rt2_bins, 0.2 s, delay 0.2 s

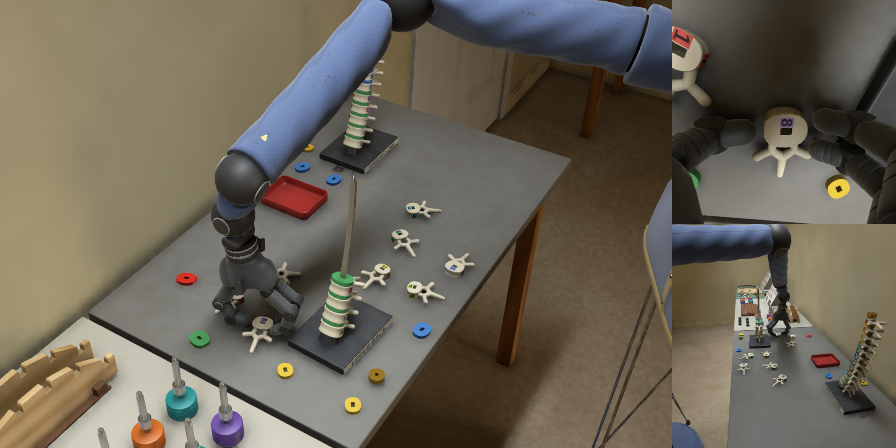R 858 -41 12, -15 3 -99, -97 18 15, 48, tips 0 -36 159, 15 34 160, -15 34 160. Base. Camera 597 1093 1183, 8 -78 -62, -99 -11 0

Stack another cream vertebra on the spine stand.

0 128 128 128 128 128 128 175 128 128 128 128 128 128 128 128 128 128 128 128
